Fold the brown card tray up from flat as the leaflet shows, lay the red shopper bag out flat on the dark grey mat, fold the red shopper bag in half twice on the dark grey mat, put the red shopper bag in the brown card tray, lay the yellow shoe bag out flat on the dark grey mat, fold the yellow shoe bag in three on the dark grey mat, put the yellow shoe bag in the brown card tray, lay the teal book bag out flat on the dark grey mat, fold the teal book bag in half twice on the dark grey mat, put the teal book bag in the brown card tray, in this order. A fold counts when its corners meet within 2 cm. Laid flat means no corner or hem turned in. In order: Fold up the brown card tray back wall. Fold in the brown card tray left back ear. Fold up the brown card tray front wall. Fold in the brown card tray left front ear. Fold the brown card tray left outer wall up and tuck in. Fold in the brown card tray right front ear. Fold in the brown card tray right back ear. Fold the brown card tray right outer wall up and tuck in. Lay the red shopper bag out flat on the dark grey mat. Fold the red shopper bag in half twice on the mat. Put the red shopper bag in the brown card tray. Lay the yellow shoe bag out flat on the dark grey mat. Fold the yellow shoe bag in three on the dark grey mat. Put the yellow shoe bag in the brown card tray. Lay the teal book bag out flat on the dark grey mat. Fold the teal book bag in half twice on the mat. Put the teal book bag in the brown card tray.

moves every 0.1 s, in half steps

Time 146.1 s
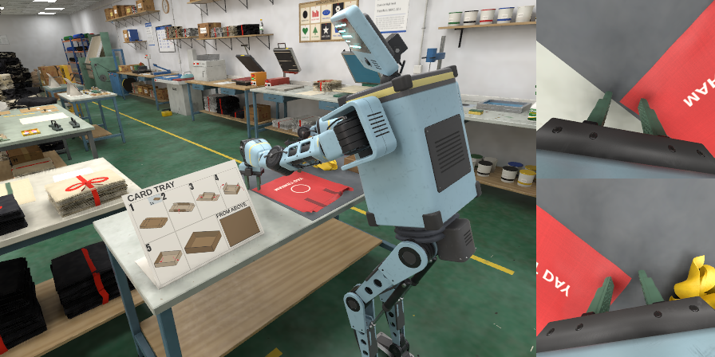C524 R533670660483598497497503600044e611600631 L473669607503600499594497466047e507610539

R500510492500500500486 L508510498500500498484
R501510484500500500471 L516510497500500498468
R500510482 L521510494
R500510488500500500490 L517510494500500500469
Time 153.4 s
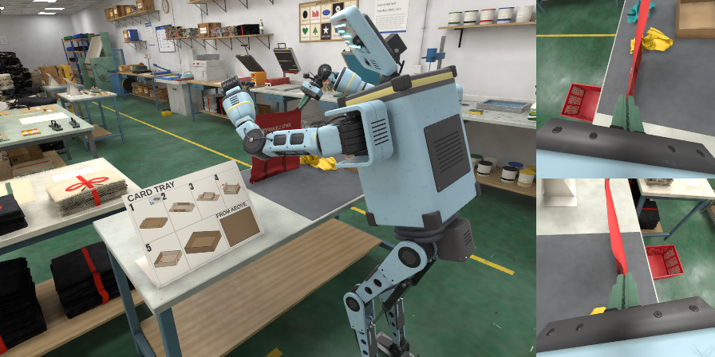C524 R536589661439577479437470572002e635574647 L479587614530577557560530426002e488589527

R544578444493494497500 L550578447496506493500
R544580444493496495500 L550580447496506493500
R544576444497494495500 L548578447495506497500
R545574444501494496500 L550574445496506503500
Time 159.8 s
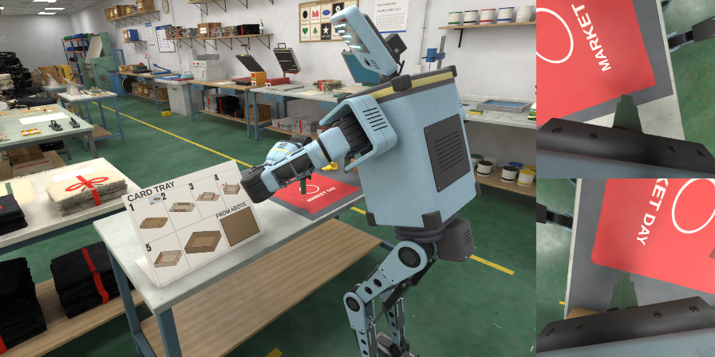C524 R586654606496600503406495533000e655601644 L528654557503600501512500401000e486613492

R427474572504550507500 L436480585510444508500
R429476572504548509510 L436482583509444506510
R430484574504548507508 L433488581508444507508
R432492577501548506505 L430496578505444505507
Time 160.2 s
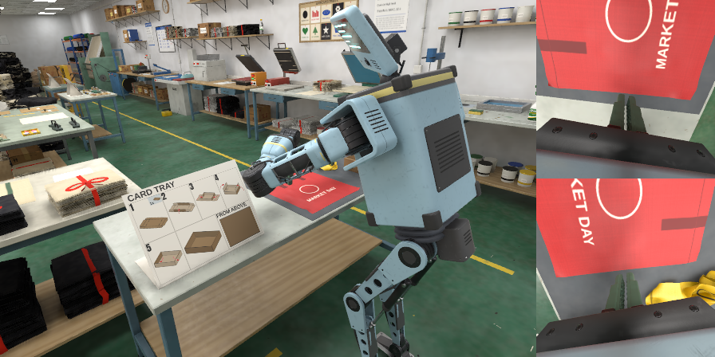C524 R568649624492599507427490568006e647600644 L512650577495600507557509418006e487612502

R434502577497546505500 L428502574504446501500
R435508579495546505513 L427506572502446500515
R437516580495546503500 L426514568500448498500
R439522582493546504510 L424520567497450495510
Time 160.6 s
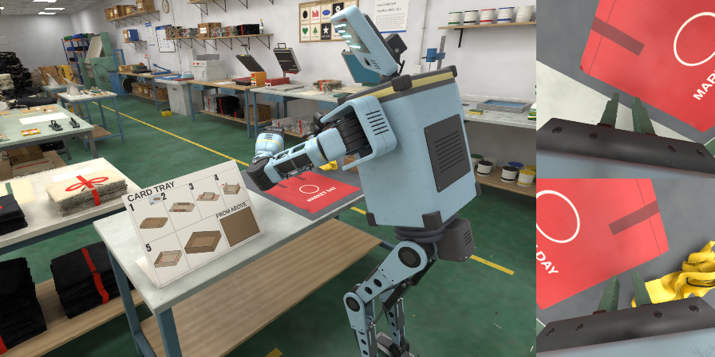C524 R554652642493600505456492589030e637600642 L497652593494600505585508447030e490611513

R441526580491544504500 L425522563496450493500
R443524577491542504511 L427520562497450495510
R447522570493538504500 L434518557497456496500
R455520560494532501500 L445516548499464496500
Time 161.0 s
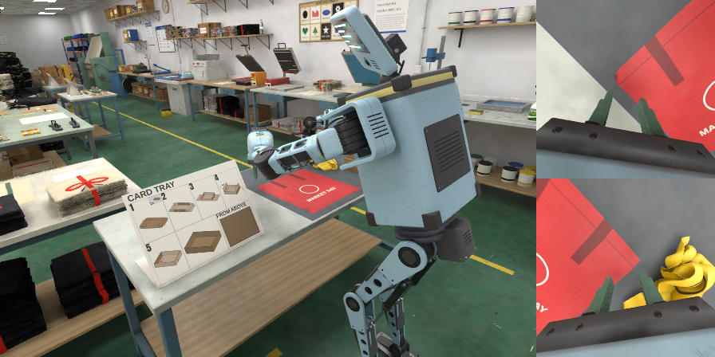C524 R542657658492600500485499599044e623600638 L482656606499600501598501480044e495608528

R460518553494528501500 L451514541499468496500
R476510532498518502500 L470508523500480498500
L489504508
hold
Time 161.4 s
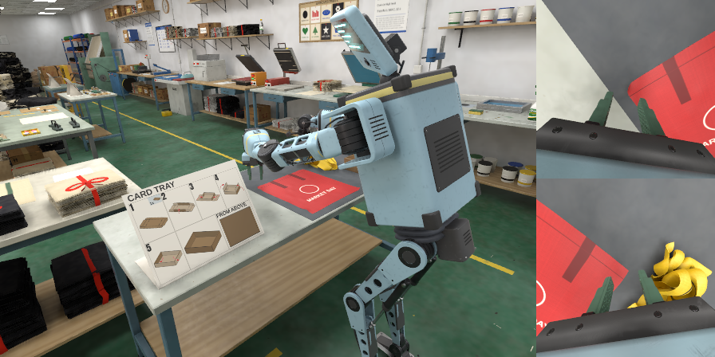C524 R538659664491600499497501600044e614598634 L477658610501600500600499492044e500603536

hold
L536518505500500500463
L566536511500500500460
R500502500 L547540509500500500460
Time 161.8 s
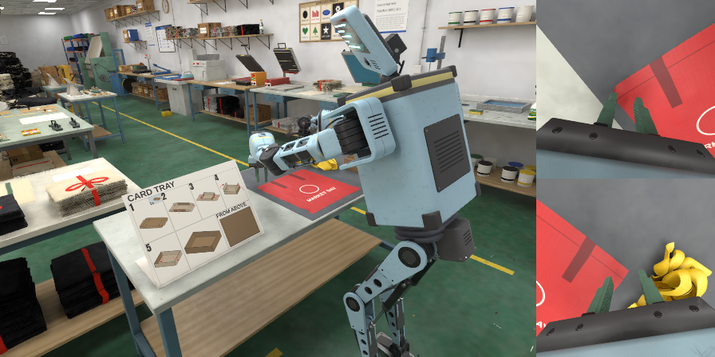C524 R538659663491600500496500600044e614598634 L485662612500600500600500492022e501607536

L509532504500500500471
L486528501
L480524502
L480516502
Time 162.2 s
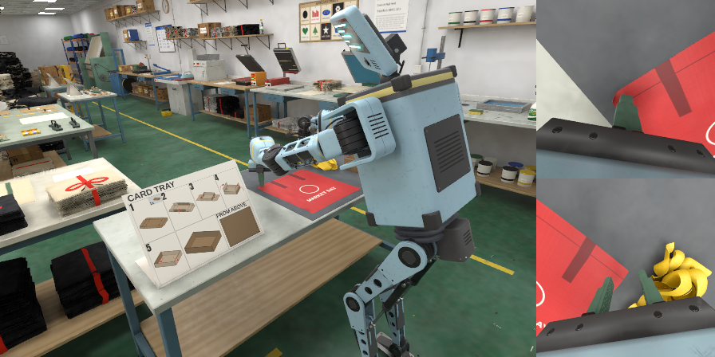C524 R538659663491600500496500600044e614598634 L483668612501600500600499492000e504608537

L480512500
L480508500500500502500
L482504502
L482502502
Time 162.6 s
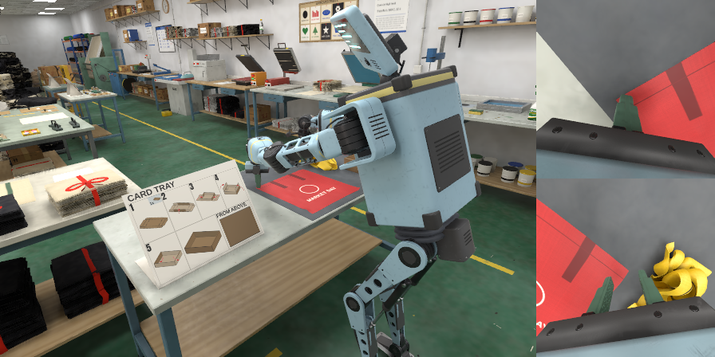C524 R538659663491600500496500600044e614598634 L479669612500600500600500492000e505607540

L484500501500500500514
L488480502502500500500
L496456503506500501540
L498442502512500500500e464494465
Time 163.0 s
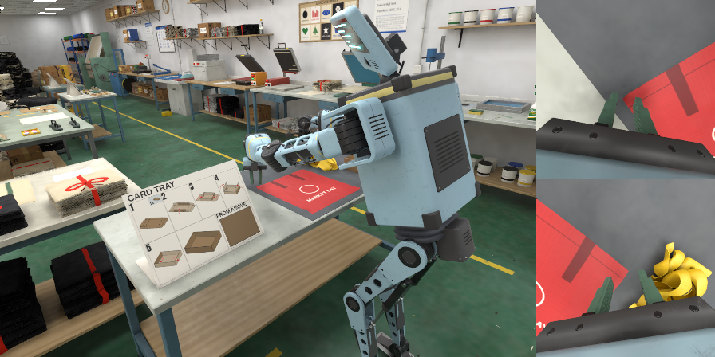C524 R538659664491600500496500600044e614598634 L477663613500600504600500492035e503605539

L500444502514500499500
L498464502
hold
hold
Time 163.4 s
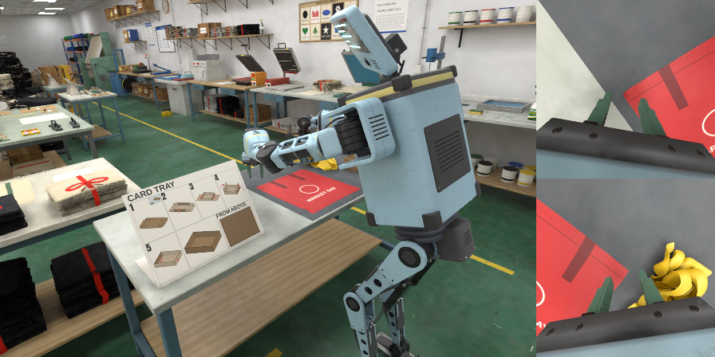C524 R538659663491600500496500600044e614598634 L477657613500600509600500492046e498604534

hold
R502524500498502500500 L502524500501500496500
R504548497496506499500 L502550502501500494500
R504554497494506499500 L502558502
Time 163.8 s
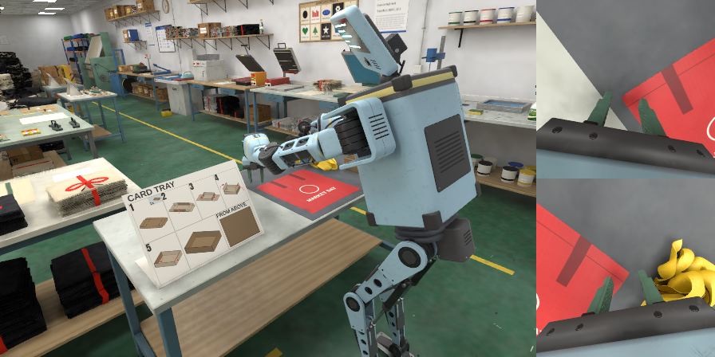C524 R539664663491600498498502600044e613600632 L477663613503600509600498492046e500606535

R500542500 L500544502500500498500
R500532500 L502532500
R500522498 L502522500
R500510500
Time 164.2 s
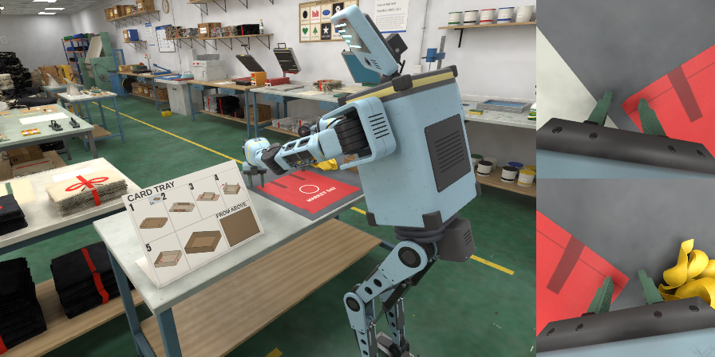C524 R538671663491600497499503600044e611602630 L477669613504600509600497492046e503607537

hold
hold
R500510492500500498487 L508510498500500500485
R501508484498500500471 L514510499500500498469
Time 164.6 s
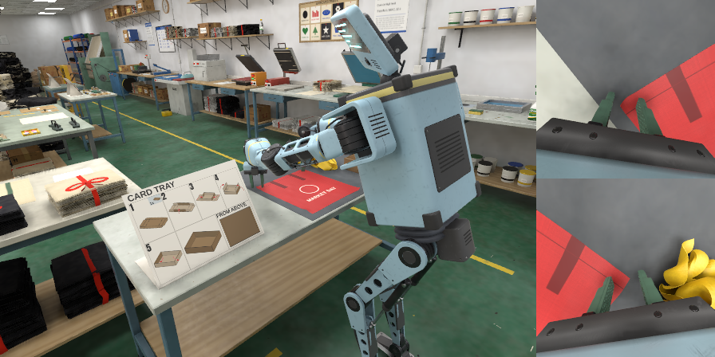C524 R538671663491600498500502600043e611602630 L478669613503600509600498492039e502608536

R500508480498500500500 L518510498
R500508480498500498460 L514510497500500500476
R499508476498500498460 L514510497
R499508478498500500460 L512510498
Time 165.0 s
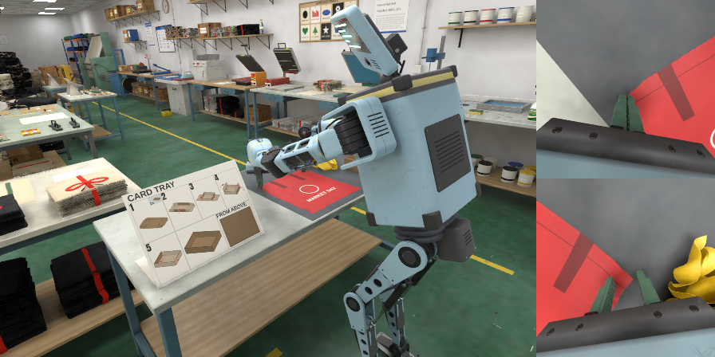C524 R539671658491600497499503600032e614603631 L482669613503600509600497492002e502609535

R499508484498500500461 L514510497
R500506498 L510508498
R501490506 L504492499
R501472504 L504472499
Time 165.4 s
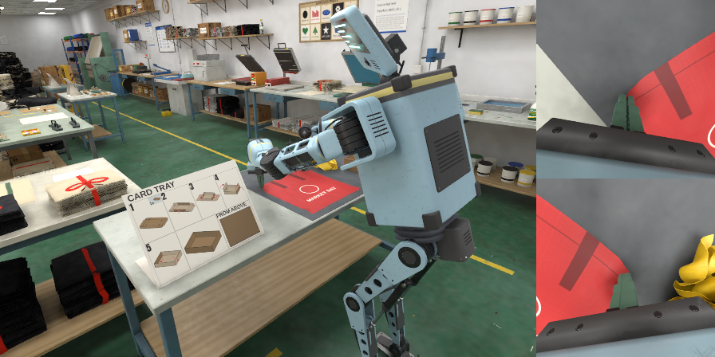C524 R539669657492600496500504600000e615604632 L483668613504600509600497492002e502610534

R500456502 L500454502
R500456498 L500454500
R500474500 L500474498
R500492500
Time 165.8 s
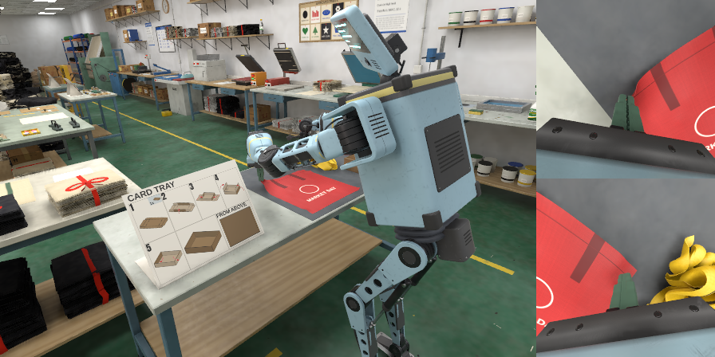C524 R539662657491600497500503600000e616601634 L483660613504600509600497492002e500608533

L500500500
hold
hold
hold
hold
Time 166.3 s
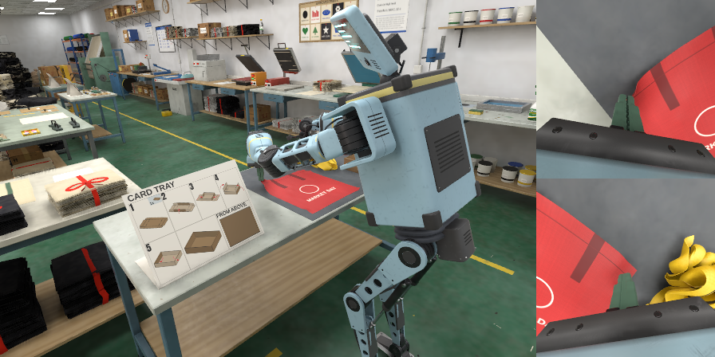C524 R539662657491600496500504600000e616601634 L483660613504600509600497492002e500608533

R501508506503502495523
R504516511504506491540
R504518511504506489540
R505514513504506489528
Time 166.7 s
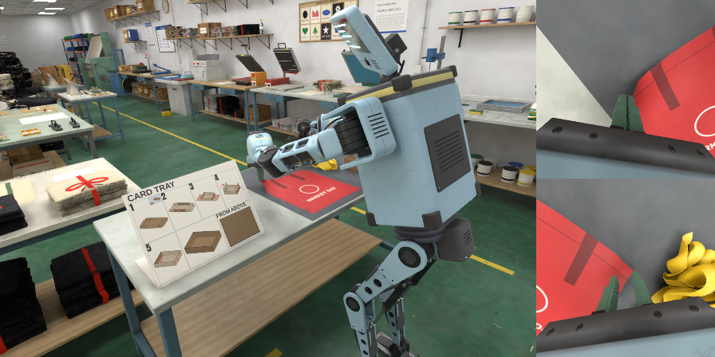C524 R539664659497600499503501600032e613600632 L483660613504600509600497492002e500608533

R504508507503504493500
hold
hold
hold
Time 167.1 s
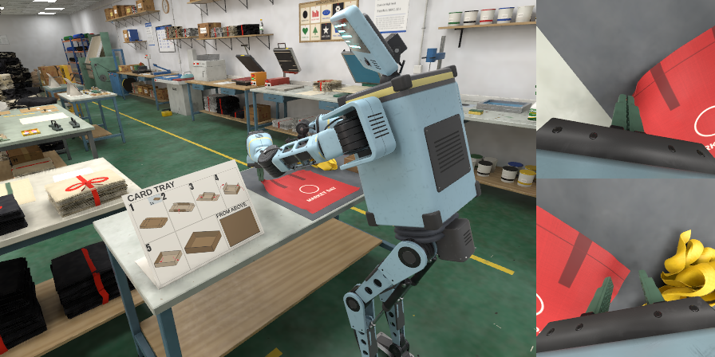C524 R540665660499600500505500600046e611600631 L483660613504600509600497492002e500608533

R500520500498500498500
R500536502496500499500
R500534500
R498520500
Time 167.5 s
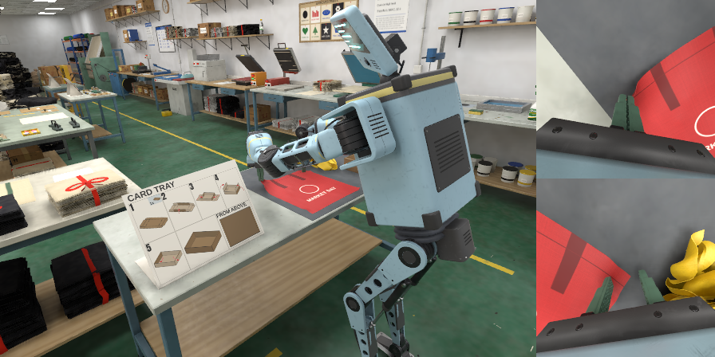C524 R540671660500600498505502600046e608601629 L483660613504600509600497492002e500608533

R500510500 L500500500
R500510500
hold
hold
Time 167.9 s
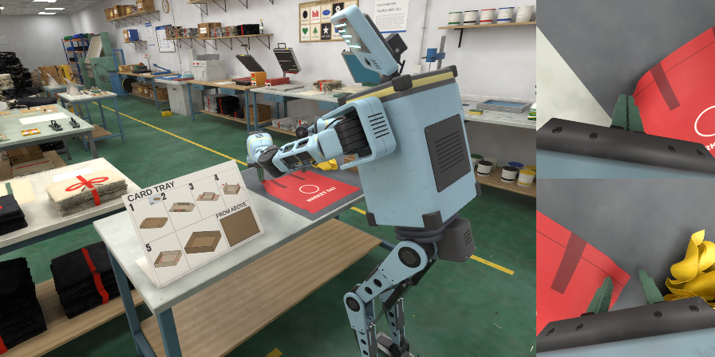C524 R540671660500600498505502600046e608601628 L483660613504600509600497492002e500608533

R500510502498500500500
hold
R500510500498500500500
hold
hold
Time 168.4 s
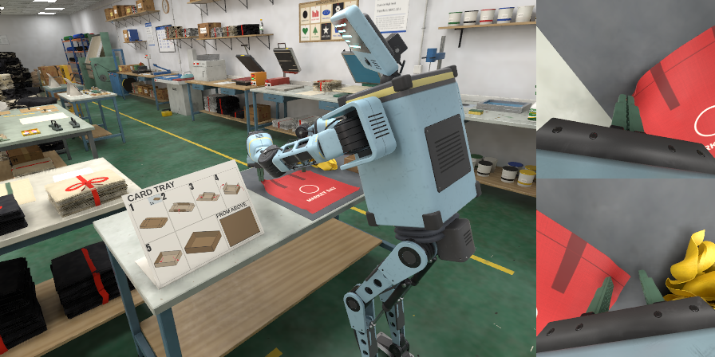C524 R540671660500600497505503600045e607601628 L483660613504600509600497492002e500608533

R499510494498500500485
R499510486498500500470
R499510476
R499510478500500500477
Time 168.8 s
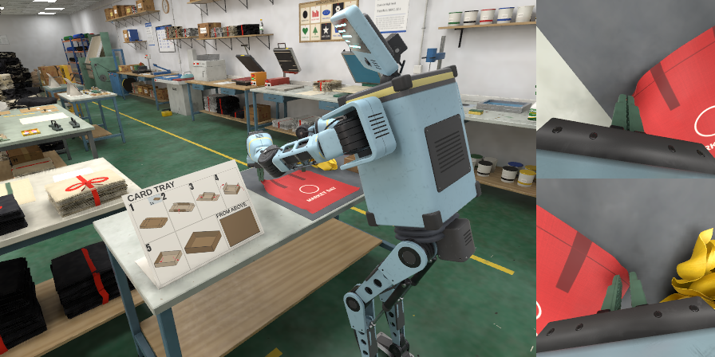C524 R539671657499600496505504600009e609602629 L483660613504600509600497492002e500608533

R500510480
R501510485
R501510485
R501506487
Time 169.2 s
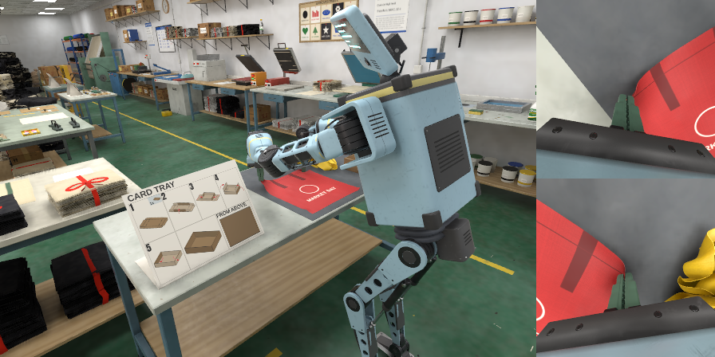C524 R539671656499600497505503600002e611603630 L483660613504600509600497492002e500608533

R500490492
R501472496
R500456500
R502458500
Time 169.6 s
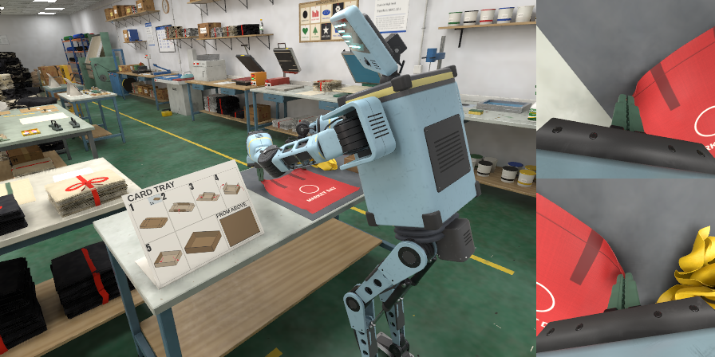C524 R539664655499600496505504600002e612601632 L483660613504600509600497492002e500608533

R500474500
hold
hold
hold
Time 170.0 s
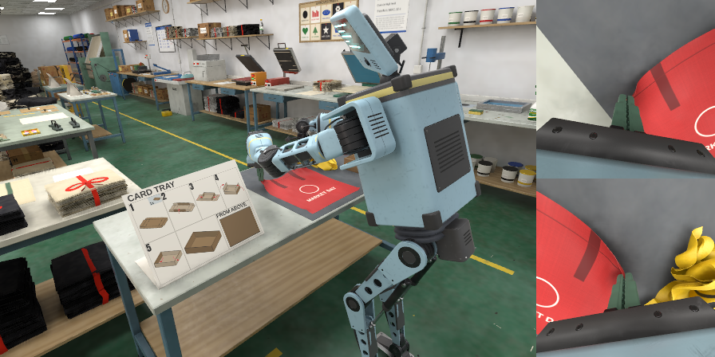C524 R539662655500600496505504600002e613600632 L483660613504600509600497492002e500608533

R507488494504488511500 L506488491511512504500
R514476489509476525500 L510476481524524507500
R520470488510470531500 L515470474528530506500e460522416
R521466483511464534500 L521462473532536508500
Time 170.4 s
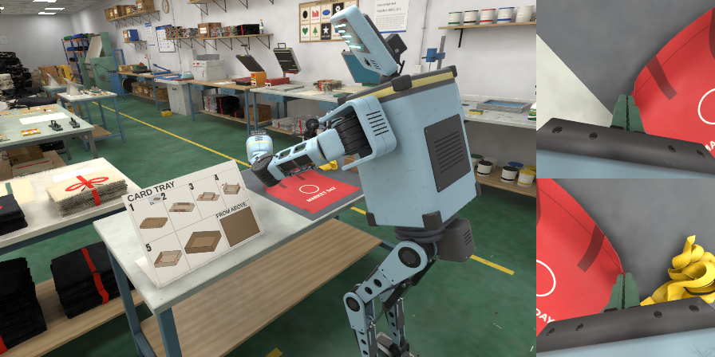C524 R542658653485599501490497599002e626602639 L485656610502597522597504477002e494612521

R524460479514460540500 L522458469539542510500
R529456473515458542500 L525456464541544510500
R534456466515458542500 L534454458541544510500
R540456457515456544500 L541452451541544512500
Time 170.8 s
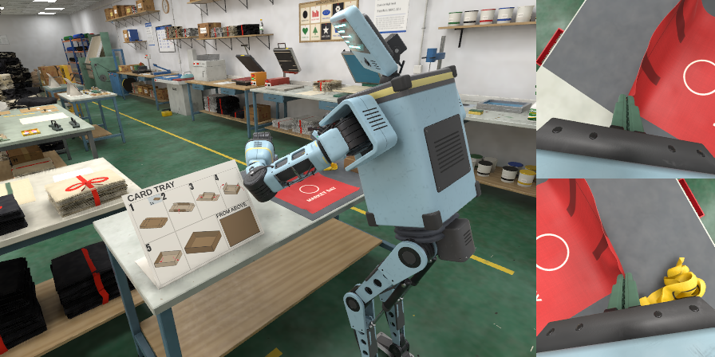C524 R549647646451587502461476589002e650604643 L492645600507585552582525449002e488615499

R546456447515454544500 L547452443543544511500
R551456442515456542500 L553456440541544510500
R551464440514458538500 L555462440537542511500
R552484438512464526500 L555482440524536509500
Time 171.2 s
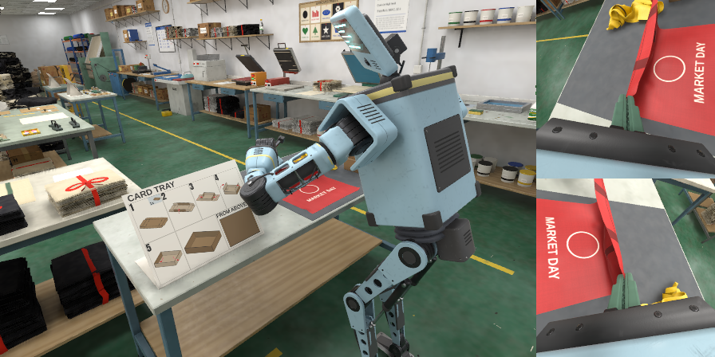C524 R560638633428569492446452569002e675603641 L503636587520568570560549436002e486614475

R552506438508472511500 L554506438510528508500
R553534440505482493500 L554534438493518508500
R553554440504488479500 L554554438481512506500
R552560438504490469500 L557562439469512508500
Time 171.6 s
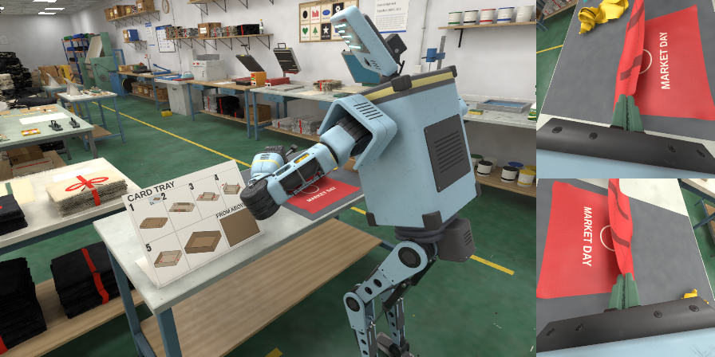C524 R572646619435575486434454560002e685603638 L516645573525574562548546425002e488612464

R551558440506488460500 L555560440462512512500
R551558442508486451500 L553560440452514514500
R550554445507484447500e437514513 L551558442448516515500
R546550447507484447500 L548552445448516517500
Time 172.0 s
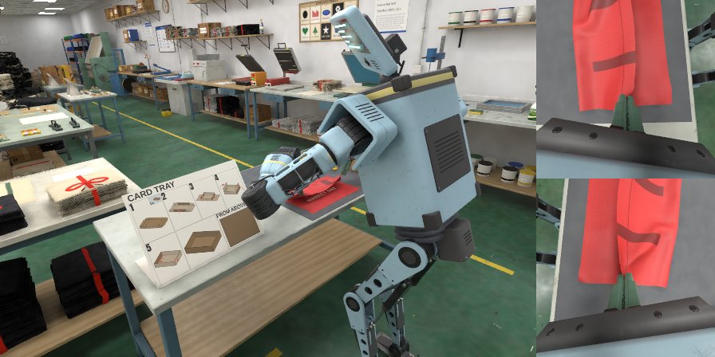C524 R583659607467593485416478549002e677606639 L527657560520593530535522409001e488615470

R543544452508486451500 L545544450454514516500
R539536459506490460500 L540536455464512512500
R533530464504492471500 L533530461471510508500
R530526465503494477500 L532526465475508507500
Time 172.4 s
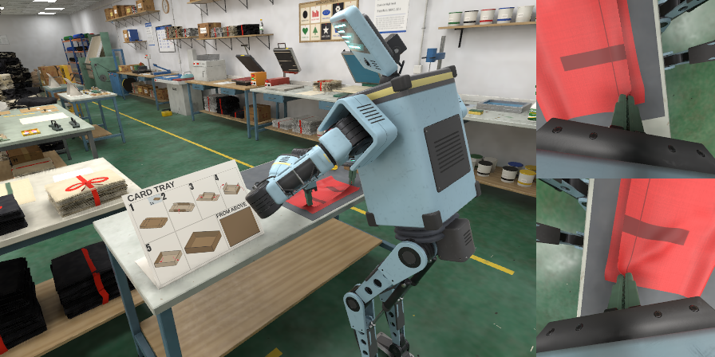C524 R591666598495599488409500542002e664611640 L535665550513599503526500404001e490621481

R526524468502494479510 L528524470479506506510
R516514480501496487507 L517514482488504502507
R505502493501498496513 L505504493496502501508
L502498498
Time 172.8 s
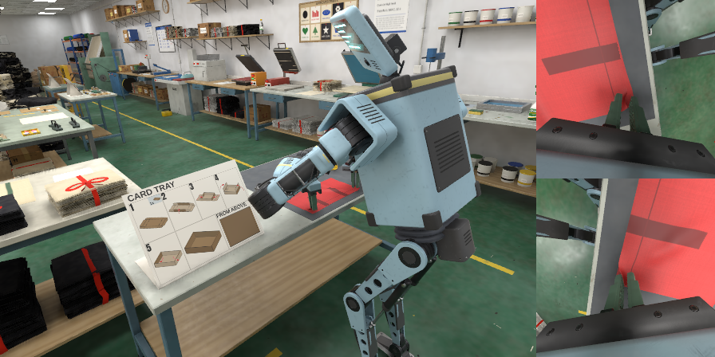C524 R594668594503599489409507540014e660613639 L538667547510599496524493403014e492623484

R502496500500500500510 L502496498500500500504
R511494496 L504494489
R521488492500500500507 L506488478500500500507
R525474491502500500500 L505474474500500502500
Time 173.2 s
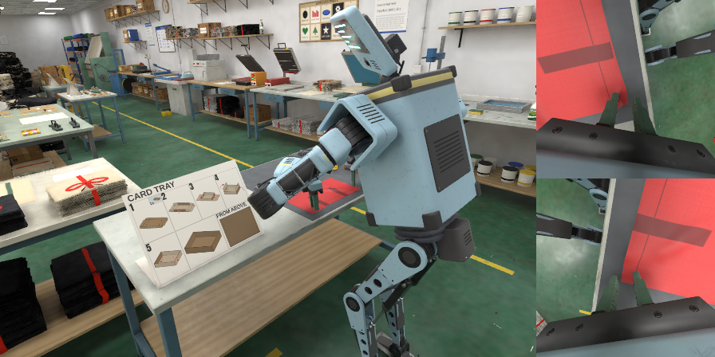C524 R596667593503599489409507540025e662612639 L539666545510599496524493403025e491623483

R521456494504500501519 L504456479501500504519
R510434500507500503500 L500434492504500507500e477466519
R498422502511500502500 L496422503504500509500e465446540
R496448503 L497448505e476458532
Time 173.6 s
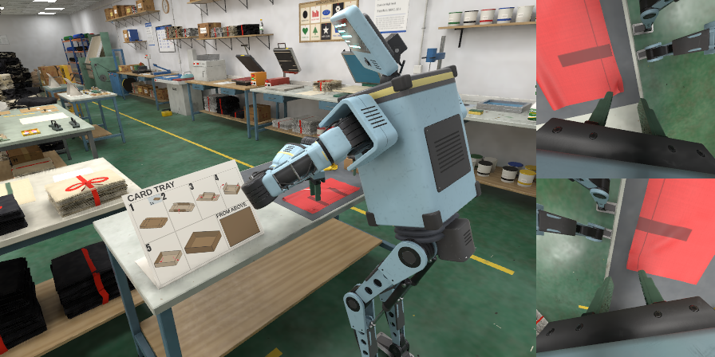C524 R599652593501600495408503540044e661607641 L539651542504600499524498403044e486615487

R498484500502500500500 L500484500
L500498500500500500500
L500500500
R497500505500504498500 L499506506500498500469
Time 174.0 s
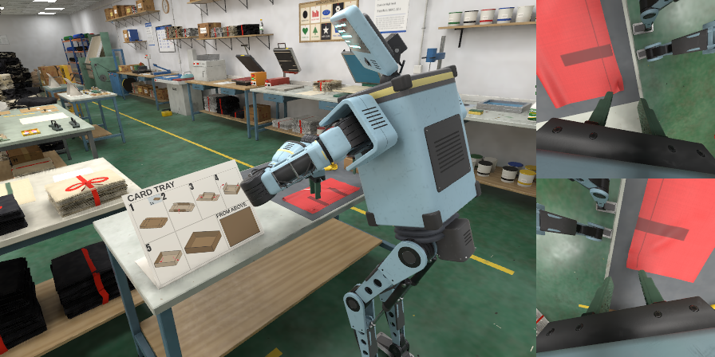C524 R599651593501600495409503541044e659607642 L539650542504600499525498403044e486614488

R483496528499524494500 L497532533496486499500e499498527
R467492550498544492500 L492558561492472500463e507508545
R464490554498548490500 L491564555492474500500e516520536
R467490548498542490500 L494556530494482499500
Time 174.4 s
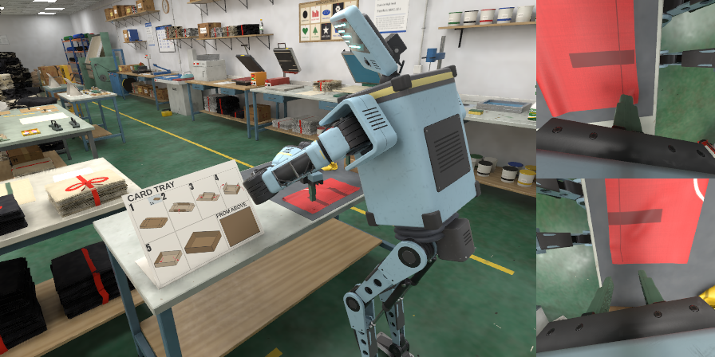C524 R592650603506600493425509566044e657605643 L537662553505600494540492409000e487616495

R473492538500536492500 L496544503
R478492533501530494500 L499534484
R480494531499528496500 L499524478
R480494531499528496500e489480508 L501514477
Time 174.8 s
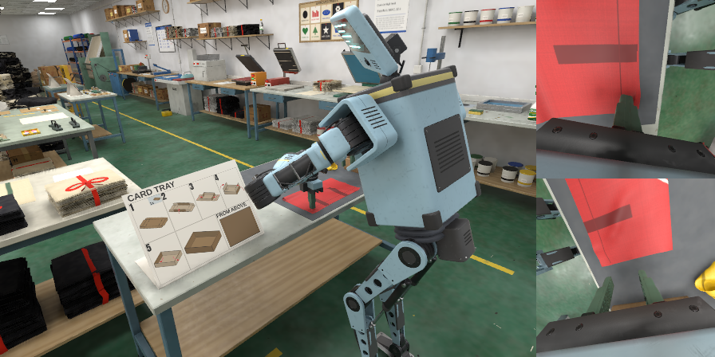C524 R587648610509599490443513581044e655604643 L537669550506600493542492410000e489618491

R481496526499524494500e486470511 L500508480
R483496526499522494500e487478507 L498506480
R483494524501522496500 L498504480
R483494524501522496500 L501498484
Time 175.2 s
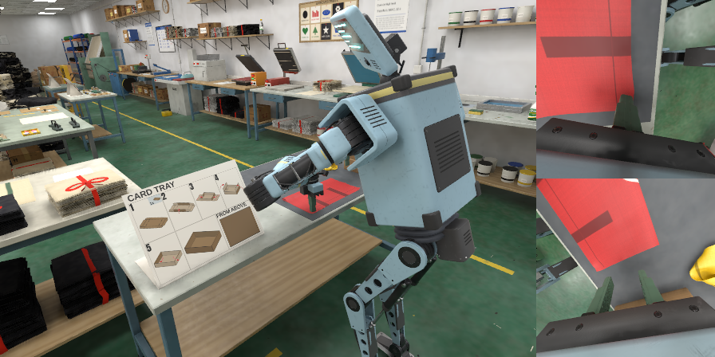C524 R583647616511599489459515590044e652599645 L537669545505600494542492410000e488618487

R479494529499526494500 L502474491500498500500
R478494533499530494500 L509450504500492500510
R481496528499526496500 L530444528505468503500
R488498519499518496500 L556450552508444507513e521518581
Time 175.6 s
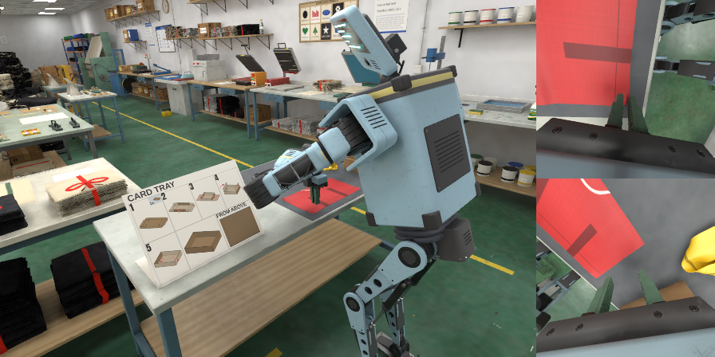C524 R579646622513598485478518596044e649599645 L541660549505600497557495418017e488618491

R492498512500512498500 L570456561510432508500e536526605
R494498511502510498500 L573458565510428510509e544520615
R494500509502512498500 L575462566510426508500e543494626
R491500508501516496500 L573468568508426507507e539462629
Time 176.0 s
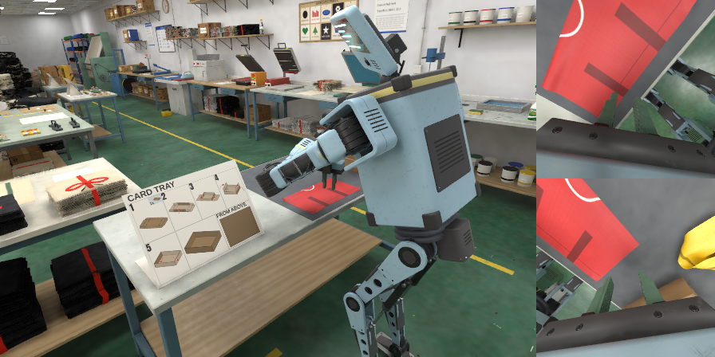C524 R578646624514598484488517598044e647598645 L558651563497600506591506459034e497620516

R493512506502530491500e488488502 L573484568505428503500e543454620
R493520504503544485503e484486503 L574500570502432500505e550458604
R492524500502554481500 L577512574501432496500e556462593
R492526500504560481500 L575518576501434494505e559464580
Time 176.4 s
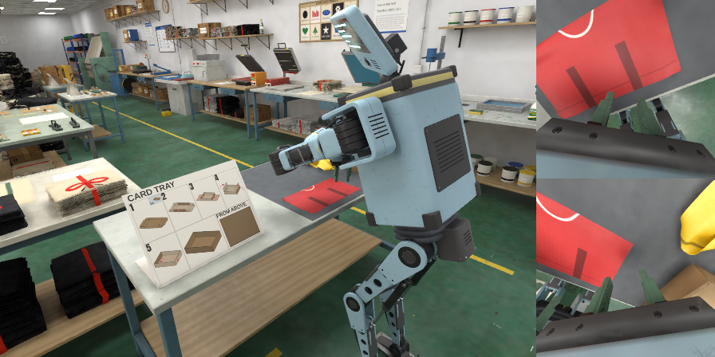C524 R576650625519596480524515596047e643597645 L574651579493600506599506511045e508611540

R494530499506562478500 L577520576500436492500e571486565
R491530498506562478503 L577520576500436492505e582512550
R491530498506564478500 L577522576500434492500e590522539
R491526498504560481500 L572520573500438492500e589518533
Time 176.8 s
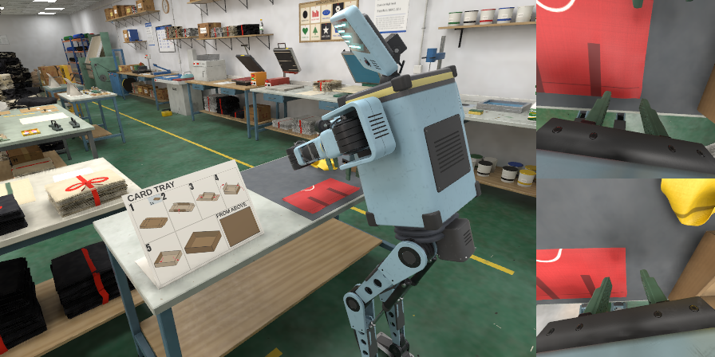C524 R574656624524593474567503574050e639601643 L591656595496600503583502556050e526611552

R494516499503538487500 L549514547501460494500
R498508498501514496500
L500500502
hold
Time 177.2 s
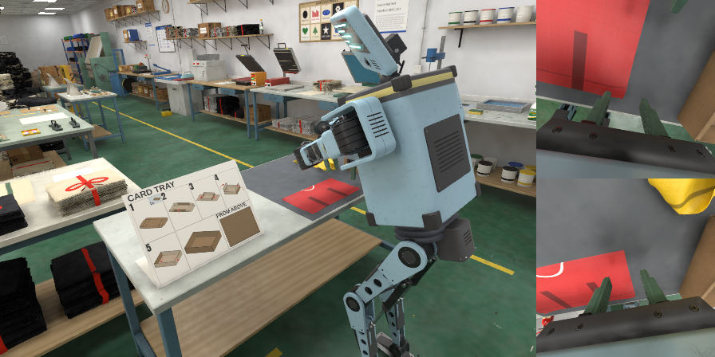C524 R574658624524593471576500565050e638602642 L596657599498600503576500565050e534612555

R500502500500500500492 L500504502500500500492
R496524499498504502500 L503526504496502503500
R491550494495508507500 L505550505495504507500
R492554493495506505500 L505554505
